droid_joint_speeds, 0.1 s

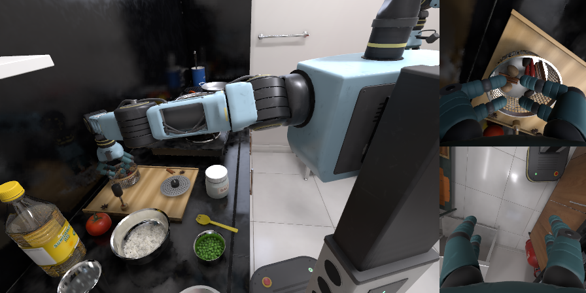R joints 24 126 -10 116 -53 91 105, 332 -401 337, 0 0 -100, 0 100 0, 112, tips 19 -66 131, 19 66 131, -19 66 131, -19 -66 131. L joints 55 78 -69 48 -87 76 -112, 380 679 48, 0 0 -100, 16 -99 0, 17, tips 19 17 109, 19 -16 109, -19 -16 109, -19 17 109. Torso joints 733. Base. Camera -300 404 535, 83 -16 -54, -22 -97 -5

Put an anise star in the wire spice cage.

[0.00, 0.00, 0.00, 0.00, 0.00, 0.00, 0.00, 0.00, 0.000, 0.000, 0.000, 0.000, 0.000, 0.000, 0.000, 0.000, 0.000, 0.000, 0.000, 0.000, 0.00, 0.00, 0.00, 0.00, 0.00, 0.00, 0.00, 0.85, 0.000, 0.000, 0.000, 0.000, 0.000, 0.000, 0.000, 0.000, 0.000, 0.000, 0.000, 0.000, 0.000, 0.000, 0.000, 0.00]
